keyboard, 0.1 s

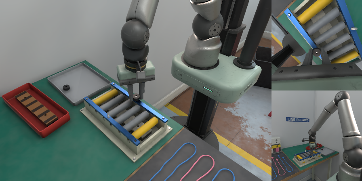R -3 465 527, 0 100 0, -97 0 -25, 24. Base. Camera 539, -1 64 77, 100 1 0

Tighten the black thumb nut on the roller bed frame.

> e13 x24
